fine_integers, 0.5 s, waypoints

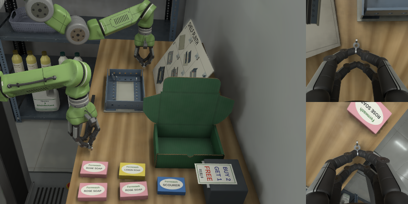R 318 -207 37, 7 -10 -99, -81 -59 0, 0, tips 18 -5 146, 18 8 146, -18 5 145, -18 -4 145. L 520 332 37, 0 0 -100, -100 1 0, 0, tips 18 3 146, 18 -9 146, -18 -5 145, -18 4 145. Base. Camera 468 -964 791, 7 79 -61, 100 -4 6
31769,-20658,3726,27506,-13948,1711,0,1829,-499,14566,1842,778,14607,-1842,486,14505,-1842,-438,14514,52015,33178,3711,22128,-22290,85,0,1817,339,14582,1842,-939,14599,-1842,-502,14508,-1842,427,14538,0,0,0

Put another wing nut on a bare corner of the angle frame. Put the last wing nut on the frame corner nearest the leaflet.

37103,-11193,7755,27793,-13478,1692,44,1794,2079,12881,1842,-3117,11812,-1842,-2962,11974,-1842,3016,11887,52054,33141,5596,22129,-22270,61,0,1821,-2257,12879,1842,2909,11948,-1842,3006,11906,-1842,-3186,11830,6,-8,-1
